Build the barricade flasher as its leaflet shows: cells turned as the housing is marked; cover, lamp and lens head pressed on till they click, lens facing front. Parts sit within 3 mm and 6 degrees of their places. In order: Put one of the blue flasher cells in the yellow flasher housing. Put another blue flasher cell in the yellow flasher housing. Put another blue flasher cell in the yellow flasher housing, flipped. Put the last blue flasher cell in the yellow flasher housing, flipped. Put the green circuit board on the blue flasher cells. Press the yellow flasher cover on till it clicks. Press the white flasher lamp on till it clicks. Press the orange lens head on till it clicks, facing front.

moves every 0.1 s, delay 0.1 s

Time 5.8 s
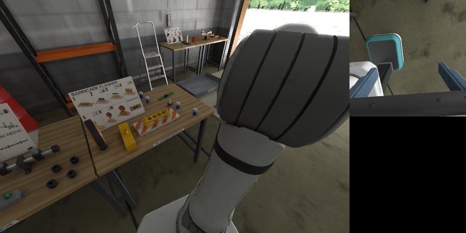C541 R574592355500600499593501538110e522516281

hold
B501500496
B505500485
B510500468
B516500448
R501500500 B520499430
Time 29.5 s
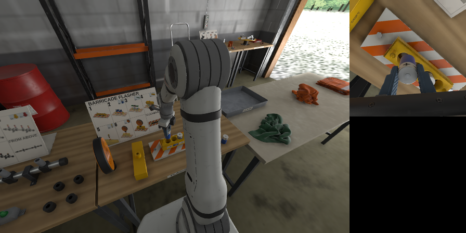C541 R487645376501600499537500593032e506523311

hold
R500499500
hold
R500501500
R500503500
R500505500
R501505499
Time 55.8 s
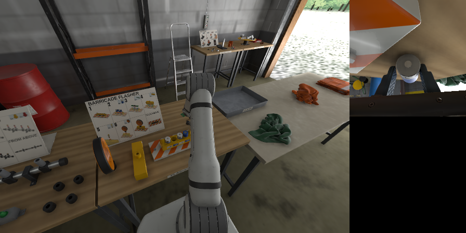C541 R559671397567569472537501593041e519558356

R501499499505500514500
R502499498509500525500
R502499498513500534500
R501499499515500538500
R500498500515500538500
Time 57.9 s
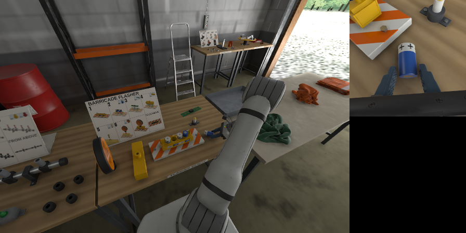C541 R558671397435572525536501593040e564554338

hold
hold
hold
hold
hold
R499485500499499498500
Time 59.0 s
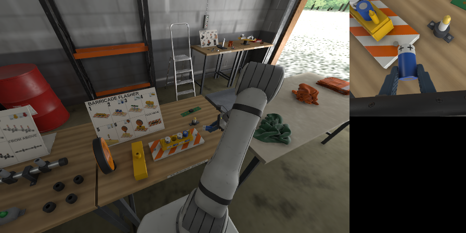C541 R550651394451586512526501597032e546536328

R459452486494484469500
R456456486495483467500
R452459486497483465500
R450464485499483465500
R447470485502482465500
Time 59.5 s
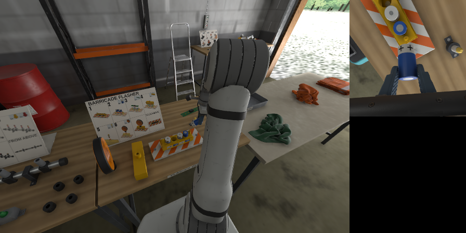C541 R530631388500600499500501600032e524524312

R445478484504483466500
R444492484505484468500
R446508485506485470500
R456531489507486474500
R468546492507488477500
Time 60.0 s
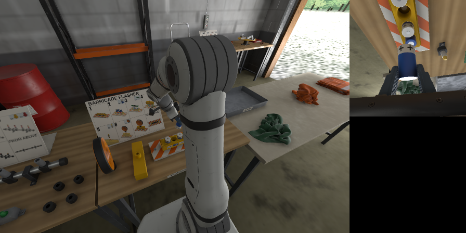C541 R503626381553584514472502596032e506521304

R483548496506491484500
R493540498505494489500
R499523499
hold
R500500500500500500500
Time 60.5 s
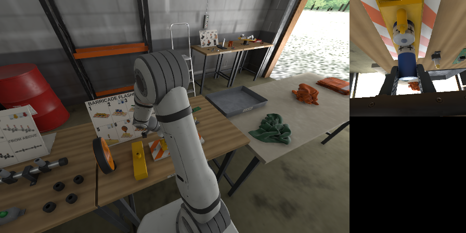C541 R497645379567569528461501592032e489530316

R500499500
hold
R500500500
R501503499
R500505500
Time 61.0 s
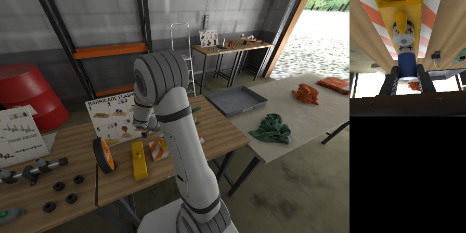C541 R497645379567569527461501592032e489530317

R500506500
R500505500
R500506499
R500506500
R500506500
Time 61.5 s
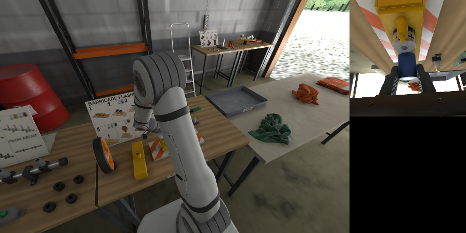C541 R497648379567569527461501592032e488531319

R500505500
R500505500
R500505500
R500505500
R500505499
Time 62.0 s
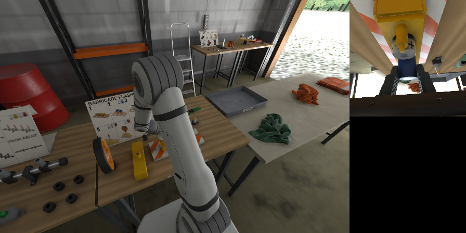C541 R497651379567569527461501592032e486533321

R500506499
R500506500
R500505500
R500505500
R500505500
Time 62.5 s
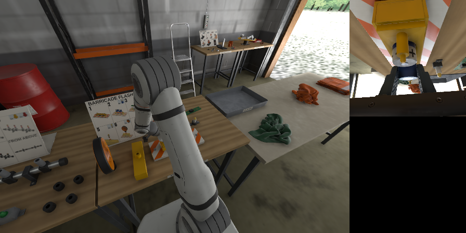C541 R497654379567569527461501592032e485534322

R500506500
R500505500
R500504499
R500502499
hold
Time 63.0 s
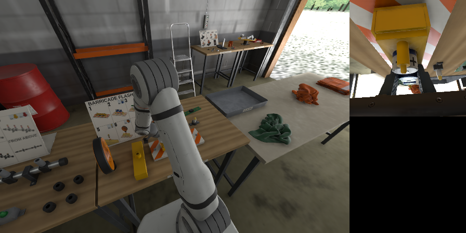C541 R497657379567569527461501592032e484536324

R500500500
hold
R500500500500500500513
hold
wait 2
R500499500
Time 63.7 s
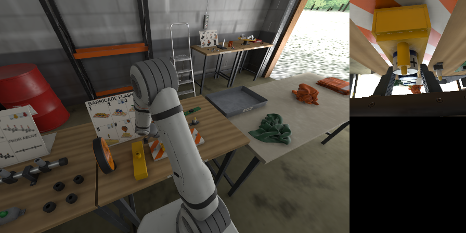C541 R497657379567569527461501592045e484536324

R500490500
R501479501
R506473514499499502500
R512474531498498504500
R518482548497498507500
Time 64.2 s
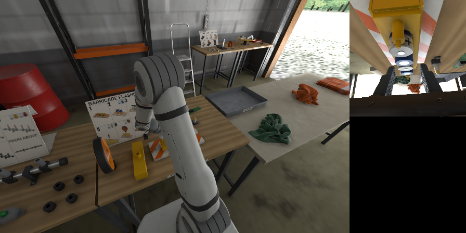C541 R498649383566570527460501592045e487533321

R521491555496497508500
R522498558496497509500
R522502559495496510500
R522505559495496511500
R523507558495495512500
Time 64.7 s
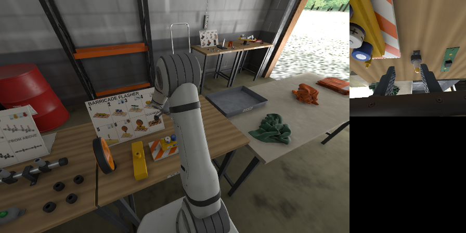C541 R509646410553582524456502590045e498535329

R523509558494495512500
R522510558494495512500
R522512558494496511500
R522513557495496510500
R522515556495496509500
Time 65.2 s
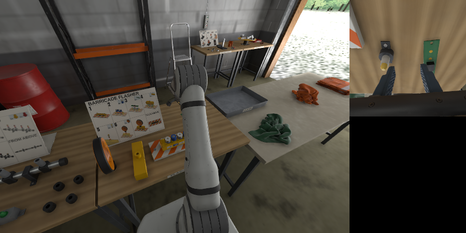C541 R520651439534593517449502586045e508547347

R521517554496496508500
R518519545497497506500
R514519533498498504500
R508513518
R503506507
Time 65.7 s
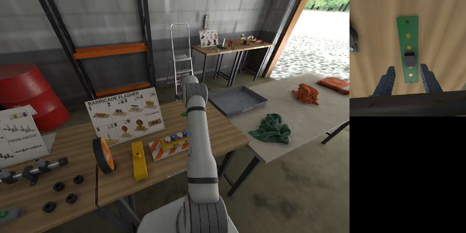C541 R529659461522597512445502583045e516571364

hold
hold
hold
R502509502500501500500
R505518503500502500500
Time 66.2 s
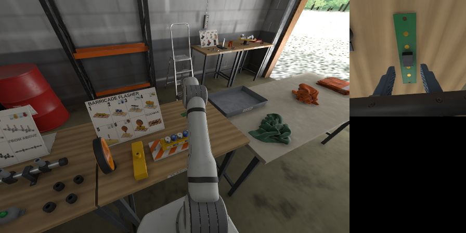C541 R530660462522597513445502583045e517574366

R506525504
R506523504
R505520503
R504517503
R503512501
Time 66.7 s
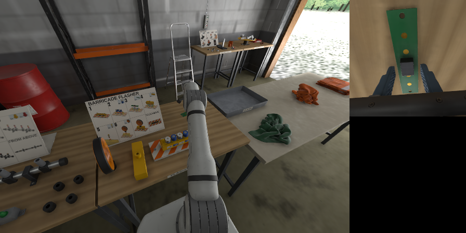C541 R532671464522597512446502584045e518582369

hold
hold
R500499500500500500460
R500500500500500500460
R500500500500500500460
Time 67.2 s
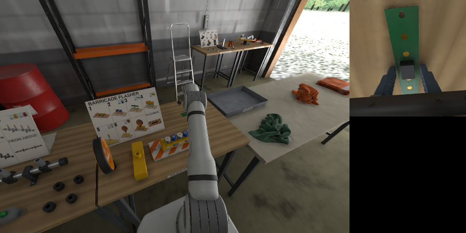C541 R533673464523597512446502584038e518583370

R500499500500500500466
hold
hold
R500500499
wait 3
R498486496
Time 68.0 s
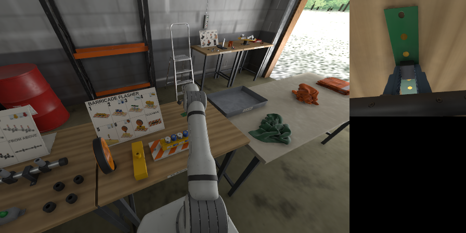C541 R533673464523597512446502584023e518583370

R496471489
R489460472500501500500
R483461455500502500500
R478465444500503500500
R477469439500504500500
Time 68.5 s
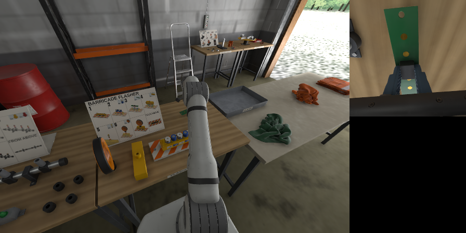C541 R529661454523597513447501585023e516566361

R477474436499505500500
R476477435499505500500
R475480435499504500500
R475482434499504500500
R475484434499505501500
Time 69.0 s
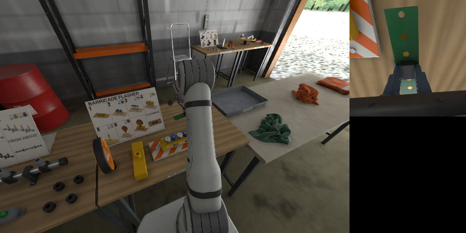C541 R517648423524596512453501588023e511539339

R475487434499505501500
R475492434499504500500
R476498436499503500500
R480508448499502500500
R486515464
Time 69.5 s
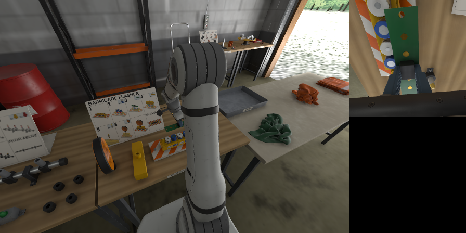C541 R505642390525596510459501591023e507525316

R493514482499501500500
hold
hold
hold
hold
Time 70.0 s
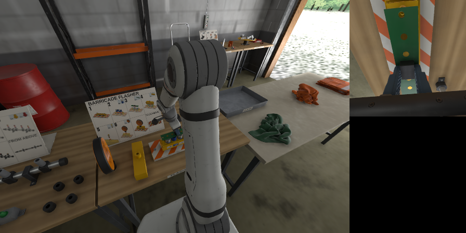C541 R501647381525596509460501592023e506524312

R500501500
R500503500
R500505500
R500506500
R500506500
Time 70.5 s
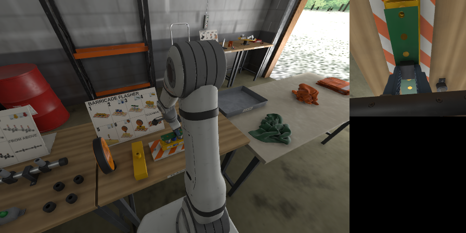C541 R501648381525596509461502592023e506525313

R500506500
R500506500
R500506500
R500504500
R500502500
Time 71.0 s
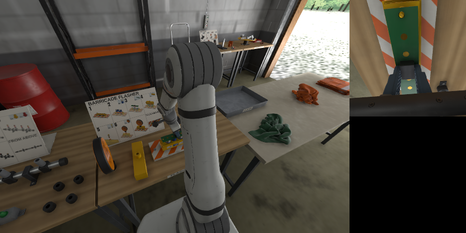C541 R501651381525596509460502592023e505526315

hold
hold
R500500500
hold
hold
hold
R500500500500500500513
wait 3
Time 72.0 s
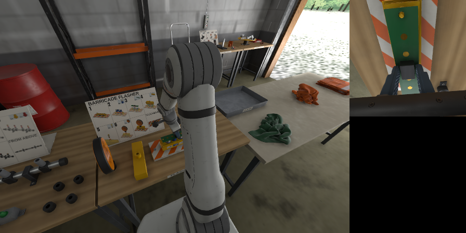C541 R501651381525596509461502592036e505526316

R499496499500499500505
R495486497500497501500
R486478492499492502519
R470479482498480503500
R456485474497470504526
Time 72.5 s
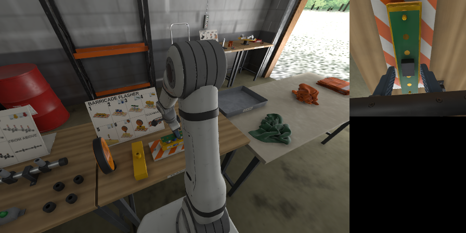C541 R499647379523597510456501590050e505524311

R451491471496464505500
R453495472494461505516
R456498473493460505500
R457500474493460504500
R457501473493461503500
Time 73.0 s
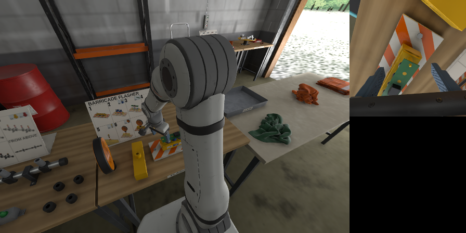C541 R474642365507599511410502543084e503520299

R456502472493461502500
R453505471493461501500
R453508472493465500500
R462513477494474500500
R473514484496484500500
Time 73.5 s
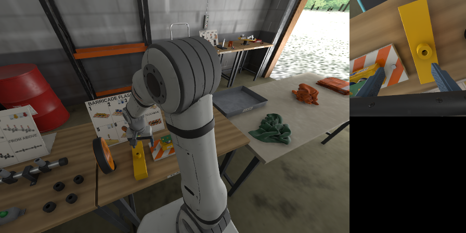C541 R452644352502600502402502480084e495522300

R487509491498492501500
hold
hold
hold
R500516503
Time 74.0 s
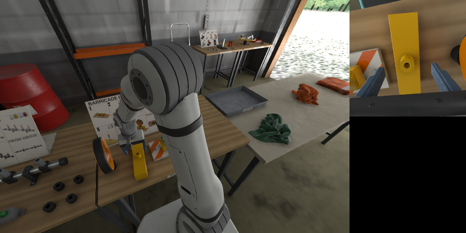C541 R447647348501600500405501470084e492523301

R501530504
R501537504
R500532502
R500529500
R500526500
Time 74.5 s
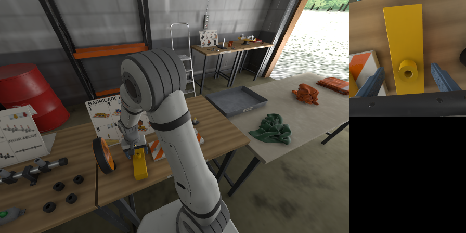C541 R447660350501600499405501470084e486528309

R500517500
hold
hold
R500499499500500500460
R500500500500500500460
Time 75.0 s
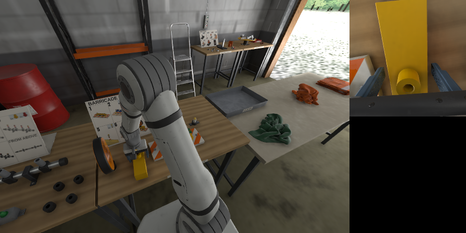C541 R447667350501600499405500470084e482531313

R500500500500500500460
R500499500500500500460
R500499500500500500460
R500500500500500500460
R500500500500500500490
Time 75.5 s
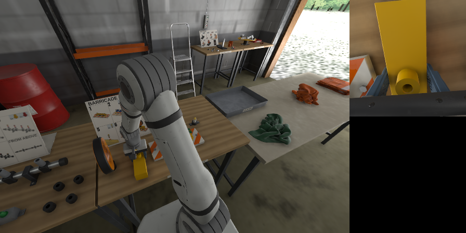C541 R447667350501600499405500470060e482531312

R500500500500500500490
R500500500500500500490
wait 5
R500487500500502500500
R502473501500505500500
R507457504500512500500
R514449508500519500500
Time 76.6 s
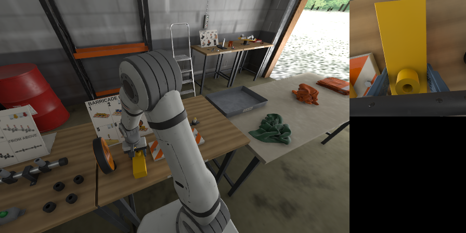C541 R448660350501600499403501474060e485528310

R523447515500527500500
R533452519500532500500
R540461523500536499500
R544468526500537499500
R546476528500538499500
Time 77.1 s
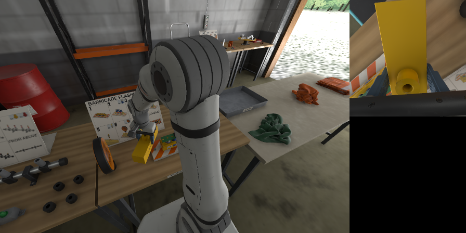C541 R464636360500600499405501532060e503520298

R549482529500538499500
R551489530500537499500
R553495531500535499500
R553504531500532499500
R549512529500528499500
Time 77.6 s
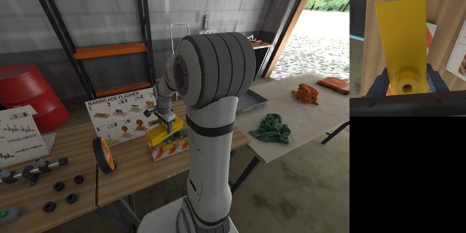C541 R487630373500600499438501578060e509519299

R536519522500520499500
R523522513500513499500
R510516506501506500500
hold
hold
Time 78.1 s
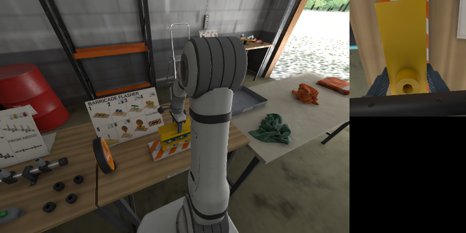C541 R500638380500600499461501592060e512522308

hold
R500500500
R500503500
R500508500
R500514500
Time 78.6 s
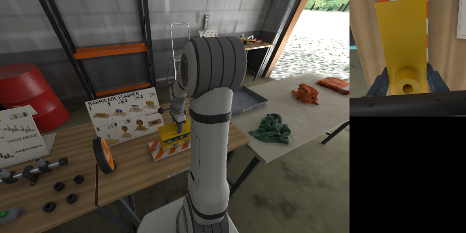C541 R500639381500600499460501592060e512522309

R500517500
R500518500
R500517500
R500516499
R500514499
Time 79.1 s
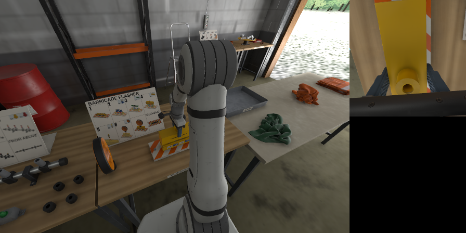C541 R500648380500600499460501592060e511524314

R500512500
R500509500
R500507500
R500506500
R500506500
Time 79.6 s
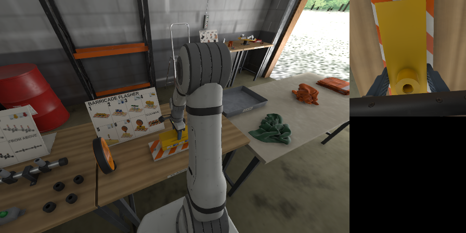C541 R500653380500600499460501592060e510526318

R500508500
R500510500
R500513500
R500513500
hold
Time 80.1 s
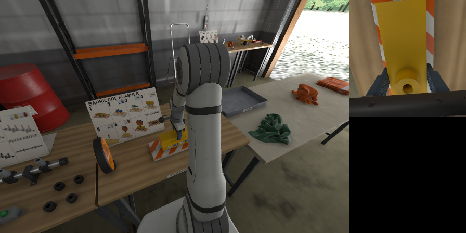C541 R500654381500600499460501592060e510527320

hold
R500510500
R500506500
R500502500
R500499500
hold
R500498500
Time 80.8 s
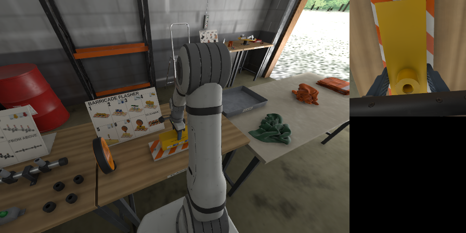C541 R500653380500600499460501592060e510526318

hold
hold
R500499500
hold
hold
hold
R500500500500500500513
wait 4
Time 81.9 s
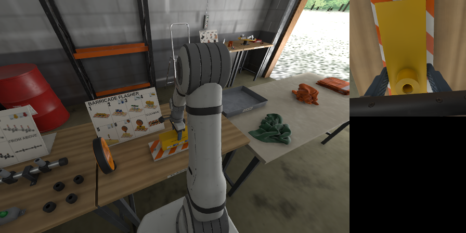C541 R500653380500600499460501592069e510526318

hold
R500495499
R500483500
R501468502500501500492
R504454506500503500500
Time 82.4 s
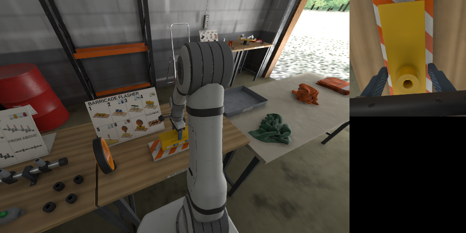C541 R500649380500600499460501592073e511525316

R511450515500506500481
R523458531500508500500
R533476545499510500489
R539497554499512500500
R540513556500513500500
